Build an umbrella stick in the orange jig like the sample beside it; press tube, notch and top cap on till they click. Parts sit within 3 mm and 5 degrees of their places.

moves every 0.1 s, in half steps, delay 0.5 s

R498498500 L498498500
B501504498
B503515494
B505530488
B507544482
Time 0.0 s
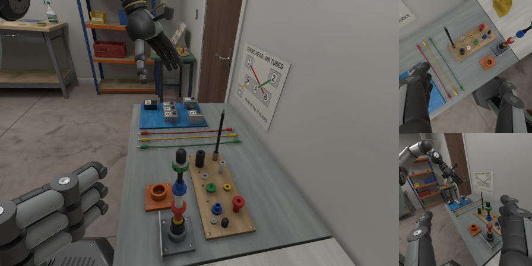C534 R458536280527507596595513473126t500425645i523574647m500574647r477574647e373568205 L472545387540590484458502409126t500576645i523426647m500426647r477426647e400464457

B509553478
B510557477
L498500502 B510556478
B509551480
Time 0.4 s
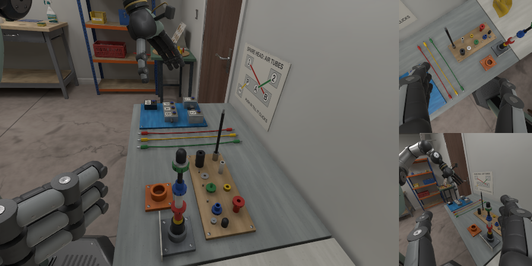C534 R458536281528506596595513472126t500425645i523574647m500574647r477574647e373568207 L474544389540590484457503410126t500576645i523426647m500426647r477426647e401464459

B508541483
B505529487
B503515493
hold
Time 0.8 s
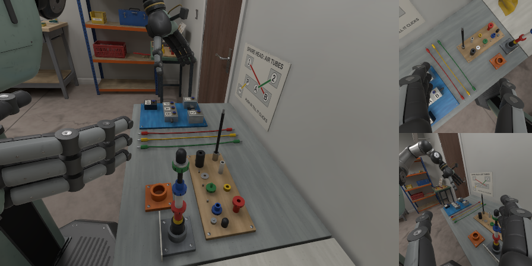C534 R459535301534507594593513465126t500425645i523574647m500574647r477574647e369568229 L482545408539590480452502413126t500576645i523426647m500426647r477426647e413465479

hold
hold
hold
hold
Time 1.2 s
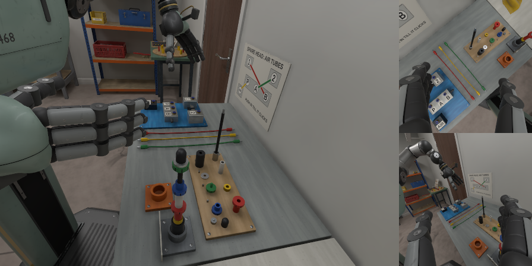C534 R461535313539507592591513461126t500425645i523574647m500574647r477574647e367568248 L488545418537590479447502415126t500576645i523426647m500426647r477426647e424464495

R498498506
hold
hold
hold
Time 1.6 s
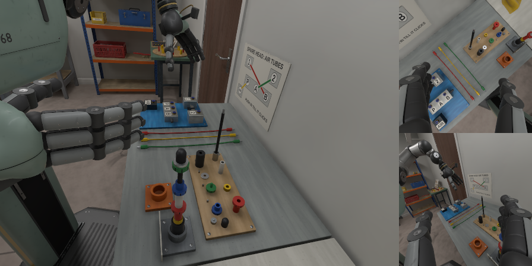C534 R460536311539507592591513461126t500425645i523574647m500574647r477574647e367568249 L488544416538590479447502415126t500576645i523426647m500426647r477426647e425464495

Li500498499r500498499
Li500490495r500490495
Li500486493r500486493
Li500480489r500480489
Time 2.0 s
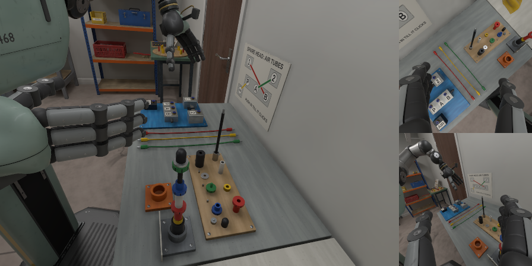C534 R460536312539507592591513461126t500425645i523574647m500574647r477574647e367568249 L488545418538590479447502415126t500576645i523426647m500426647r477426647e425464496

Li500485491r500485491
Li500487491r500487491
Li500491493r500491493
hold
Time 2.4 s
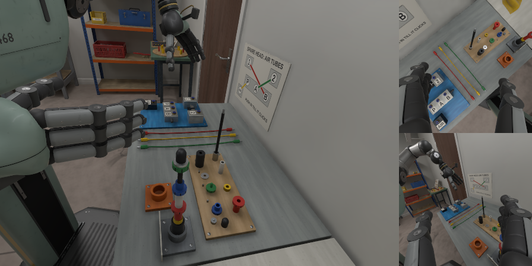C534 R460536312539507592591513461126t500425645i523574647m500574647r477574647e367568249 L488545417538590479447502415126t500576645i523421644m500426647r477421644e425464496

Li500497497r500497497
Le498490494
Li500499499r500499499e489474489
Li500498498r500498498e485464483
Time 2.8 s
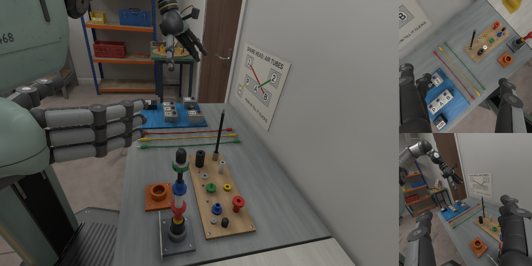C534 R460536312539507592591513461126t500425645i523574647m500574647r477574647e367568249 L488545417538590479447502415126t500576645i523402633m500426647r477402633e425464496

Le484458477
Lt500499500m500501500e484460477
L501496508494490500500t500496500m500505500e481480491
L506494520488478503500t500492500m500508500
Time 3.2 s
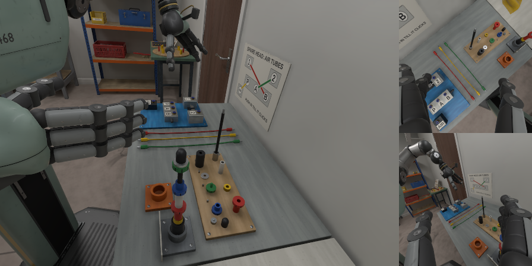C534 R460536312539507592591513461126t500425645i523574647m500574647r477574647e367568249 L488545417538590479447502415126t500576645i523400632m500426647r477400632e424463495

L508492525484472503500t500490500m500510500
L508492527484470503500t500489500m500510500
L508492527484468503500t500491500m500510500
L506492524482468503500t500493500m500511500
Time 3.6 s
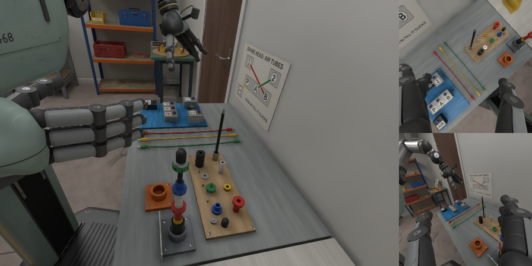C534 R460536312539507592591513461126t500425645i523574647m500574647r477574647e367568249 L488545418538590479448502415126t500575645i523400632m500427647r477400632e421455491

L506494522482470503500t500494500m500511500
L506496520482470503500t500494499m500511500
L505496518480470506500t500493499m500511497
L505496518480472506500t500493499m500511492
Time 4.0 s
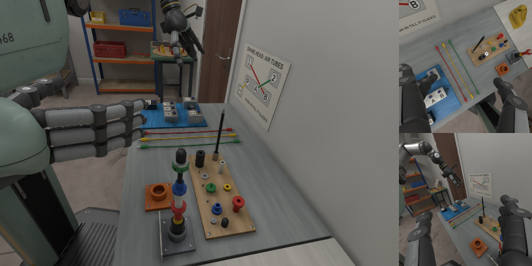C534 R460536312539507592591513461126t500425645i523574647m500574647r477574647e367568249 L490543423540589477468490406107t500563646i523400632m500439647r477400632e417459495

L505498514480472506500t500492500m500511488
L505498512478472506500t500491499m500508489
L505498510479472508500t500491495
L503500508479474508500t500491492m500503495
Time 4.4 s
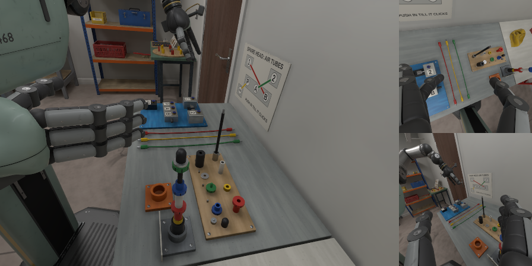C534 R460536312539507592591513461126t500425645i523574647m500574647r477574647e367568249 L492542427543586474491476403086t500556645i523400632m500452647r477400632e413466501

L502502506479474508500t500491490
L504500504479474508500
L504502502479474510500t500496494
L504502498477476510500t500498496
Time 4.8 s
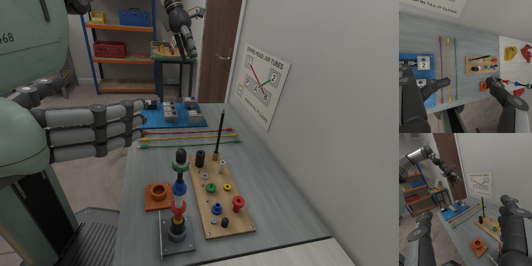C534 R460536312539507592591513461126t500425645i523574647m500574647r477574647e367568249 L494542430545584470513461409064t500548645i523400632m500466635r477400632e410476505

L504502494475476510500t500498496
L503502492475476510500t500497500m500505498
L503504492477478512500t500502502m500500499
L505504488475478512500t500499499e522568498
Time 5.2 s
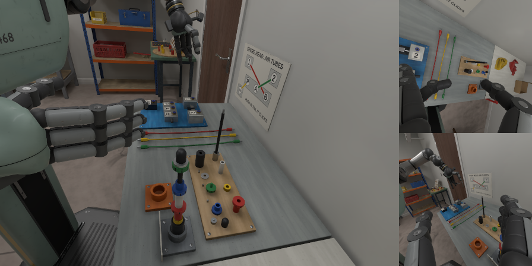C534 R460536312539507592591513461126t500425645i523574647m500574647r477574647e367568249 L495542431546582465533448421051t500537635i523400632m500468631r477400632e409486508

L505504482475478514500i500496496m500498501r500496496e518548497
L504504478475480514500e506520498
L504502474475482514500e500490502
L502504470475482518500t500500499i500497498r500497498e508502499
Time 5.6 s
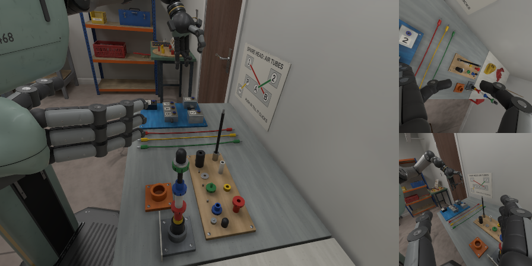C534 R460536312539507592591513461126t500425645i523574647m500574647r477574647e367568249 L496543429547578459551438440046t500534631i523400632m500470630r477400632e411500510

L504500468475482518500e523538492
L505500463475482518500i500497497r500497497
L505502462475484520500i500499499r500499499
L505500456476486522500
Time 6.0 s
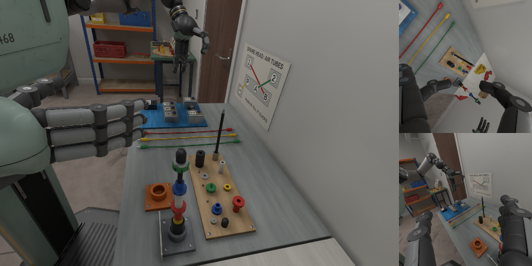C534 R460535312539507592591513461126t500425645i523574647m500574647r477574647e367568249 L498544425546574451565435462047t500533630i523400632m500468630r477400632e414510510

L502498452478486522500
L502498446478486524500e550536472
L500498444480486526500e546518476
L499496440482488525500e550512474
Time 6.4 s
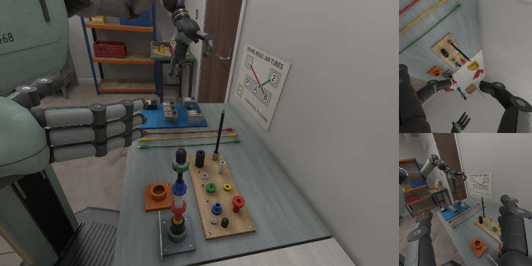C534 R460536312539507592591513461126t500425645i523574647m500574647r477574647e367568249 L499545417543571444578440484047t500533629i523398629m500468631r477398629e419516508

L497496436484488527500e556512468
L493496432486488529500
L491496433488488531500
L491496431492486533500
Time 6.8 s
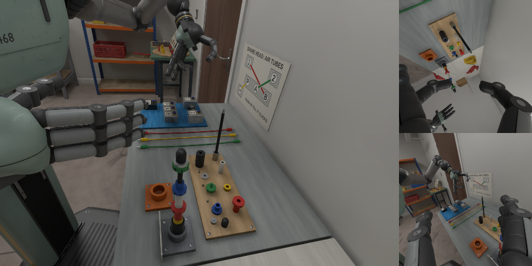C534 R460536312539507592591513461126t500425645i523574647m500574647r477574647e367568249 L500545406537567436589454502047t500533629i523398629m500468631r477398629e428525503

L489498433496486532500
L487500435500484530500
L488502445504482528500
L488504451508482527500e556470450
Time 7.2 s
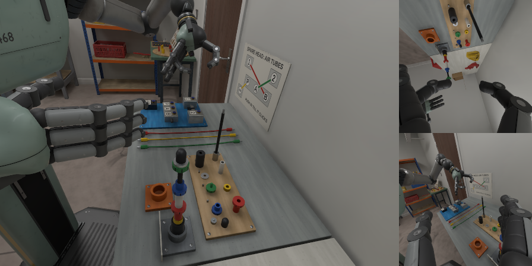C534 R460536312539507592591513461126t500425645i523574647m500574647r477574647e367567249 L500545392529567431596475515047t500533629i523398629m500468631r477398629e440528496

L491506461512478525500e549446462
L494508474516476521500e540436471
L499508484515476517500e534432471
L506508494517472515500e528430474
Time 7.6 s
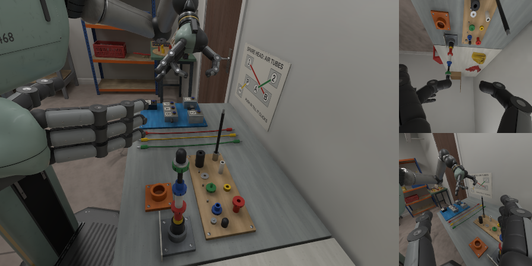C534 R460536312539507592591513461126t500425645i523574647m500574647r477574647e367567249 L498545377520571433596498527047t500533629i523398629m500468631r477398629e456531483

L510504505517470509500e520434478
L515500517514470503500e511436491
L520502525514470501500e506440494
L522506528514468501500e503440492
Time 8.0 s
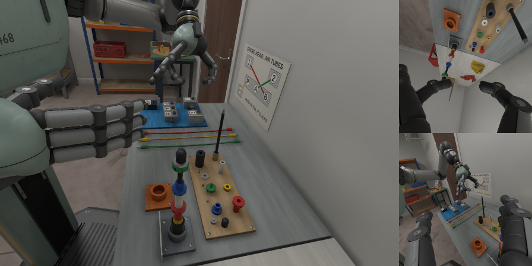C534 R460536312539507592591513461126t500425645i523574647m500574647r477574647e367568249 L497547370517581443589511543047t500533629i523398629m500468631r477398629e467521474

L522518528514468501500e505450484
L524530526514468499500e508466477
L518556521512474499500e510494479
L511580515508484499500e509526487
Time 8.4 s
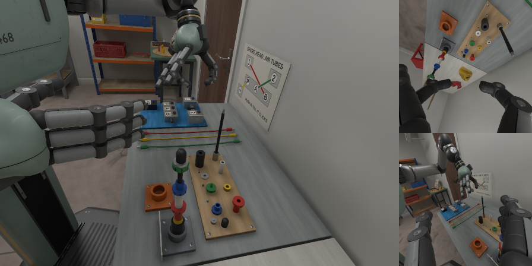C534 R460536312539507592591513461126t500425645i523574647m500574647r477574647e367568249 L500548371524588458576510564047t500533629i523398629m500468631r477398629e471506470

L505596510504490500500e507546491
L500602504e504546498
L498606502500500500500e502532502
L498602502e500532504
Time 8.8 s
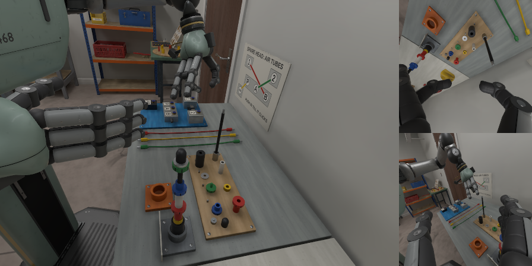C534 R460536312539507592591513461126t500425645i523574647m500574647r477574647e367567249 L506554377532591474559502581047t500533629i523398629m500468631r477398629e472496467

L496602502e498546500
L496596500e498558500
L498570500e496550500
L498548502e494540502
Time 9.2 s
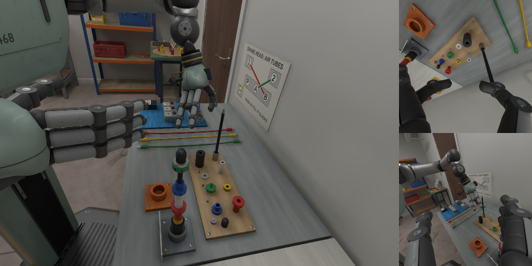C534 R460536312539507592591513461126t500425645i523574647m500574647r477574647e367568249 L507576379533592479554500584047t500533629i523398629m500468631r477398629e473503465

L498524502
hold
hold
hold
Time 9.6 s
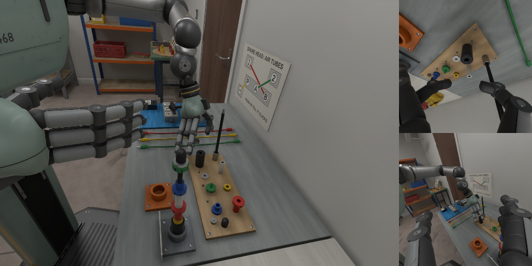C534 R460536312539507592591513461126t500425645i523574647m500574647r477574647e367568249 L507597379533592479554500584047t500533629i523398629m500468631r477398629e473512465

hold
hold
hold
L498496502
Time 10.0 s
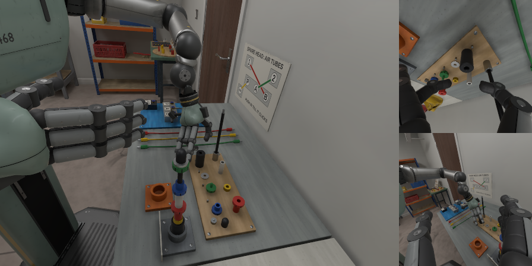C534 R460536312539507592591513461126t500425645i523574647m500574647r477574647e367568249 L507602379533592479554500584047t500533629i523398629m500468631r477398629e473518465

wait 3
L498510502t500498500m500502500
L498522502i500501501m500504499r500501501
L498532502t500499500i500500499m500501500r500500499
L500536502t500498499i500501500m500503499r500501500
L498536502t500499500i500499499m500499500r500499499
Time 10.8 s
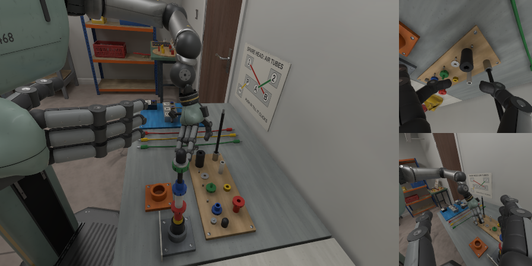C534 R460536312539507592591513461126t500425645i523574647m500574647r477574647e367568249 L507602379533592479554500584047t500533629i523398629m500468631r477398629e472517465

L498528500t500496500m500501500
L498520502t500494501m500504501
L498512500t500494500
L498506502m500505500
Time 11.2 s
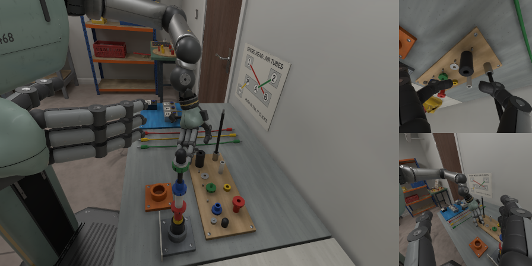C534 R460536312539507592591513461126t500425645i523574647m500574647r477574647e367568249 L507606379533592479554500584044t500532629i523398630m500471630r477398630e472520465

L498502502t500497500m500505500
Lm500505500
Lt500498500m500505500
L498498500t500502500m500501500
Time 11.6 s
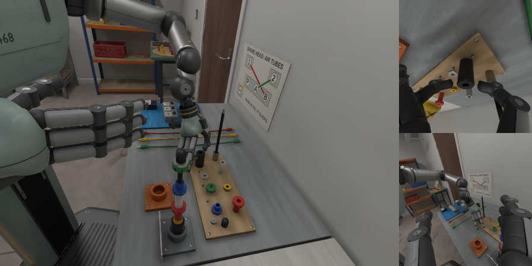C534 R460536312539507592591513461126t500425645i523574647m500574647r477574647e367568249 L507613379533592479554500584040t500529629i523397629m500472630r477397629e471524465

Lt500498498i500502502m500505497r500502502
Lt500494497i500506505m500511495r500506505
Lt500491496m500514493
L498496502i500506505r500506505
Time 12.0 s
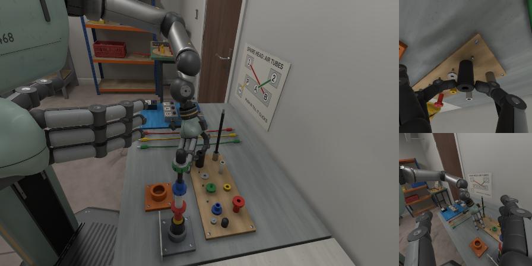C534 R460536312539507592591513461126t500425645i523574647m500574647r477574647e367568249 L507614379533592479554500584029t500525629i523397629m500478631r477397629e471525465

L498484502t500490496i500506505m500514494r500506505
L496470500i500506505r500506505
L487460491500502500500i500507505r500507505
L476456476500506500500i500507504m500515493r500507504e513478487
L458464455500510500500e521478466
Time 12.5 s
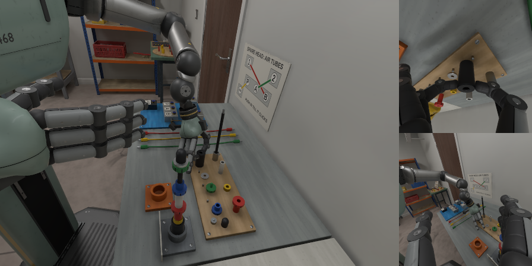C534 R460536312539507592591513461126t500425645i523574647m500574647r477574647e367568249 L507614379533592479554500584026t500525628i523402632m500480630r477402632e471525465

L443476440500512500500i500505503r500505503
L437484433500514500500i500507504r500507504
L434486429500516498500
L434488429502518498500
